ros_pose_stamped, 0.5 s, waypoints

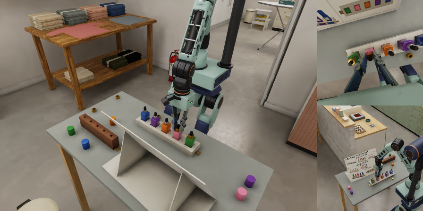R 402 169 95, 0 1 -100, 1 -100 -1, 23. Base. Camera 994 540 701, -63 -52 -58, -65 76 2
pose: {position: {x: 0.4018, y: 0.1694, z: 0.0945}, orientation: {x: -1.000, y: -0.005, z: 0.001, w: 0.003}}
gripper: {position: 0.0232}
base: {forward: 0.0000, left: 0.0000, turn_left: 0.000}

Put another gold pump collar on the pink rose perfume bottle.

pose: {position: {x: 0.4018, y: 0.1696, z: 0.0953}, orientation: {x: -1.000, y: -0.005, z: 0.000, w: 0.003}}
gripper: {position: 0.0464}
